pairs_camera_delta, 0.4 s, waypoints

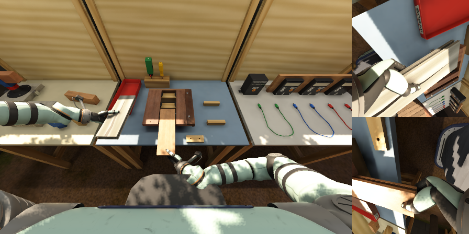R -39 175 587, -71 -57 41, 0 58 81, 15, tips 12 25 104, 15 52 105, 3 53 105. L -285 -13 581, 93 -29 23, 1 -62 -79, 15, tips 15 -25 104, 17 -52 105, 2 -52 105. Base. Head 0 52. Camera 1456, 0 -58 -81

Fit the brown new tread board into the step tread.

R: position x=+0 y=-12 z=+1 rotation rx=-0.1 ry=-0.1 rz=+0.1 grip=-14 thumb thumb_x=+5 thumb_y=+30 thumb_z=-14 index index_x=+2 index_y=-20 index_z=-8 middle middle_x=+1 middle_y=-12 middle_z=-5 | L: position x=+0 y=+0 z=-1 rotation rx=+0.0 ry=-0.1 rz=+0.1 grip=-15 thumb thumb_x=+2 thumb_y=-28 thumb_z=-13 index index_x=+0 index_y=+21 index_z=-10 middle middle_x=+2 middle_y=+9 middle_z=-4 | base forward=+0 left=+0 turn_left=+0.0 | head pan=+0.1 tilt=-0.1
